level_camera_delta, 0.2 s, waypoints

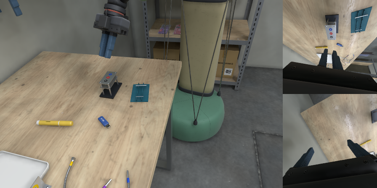R -498 193 734, 0 100 0, 89 0 -46, 110. L -152 321 596, -33 82 -48, 82 0 -57, 16. Camera 480, -6 65 76, 100 9 0

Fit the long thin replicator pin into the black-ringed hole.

R500500500 L500496501500500500500
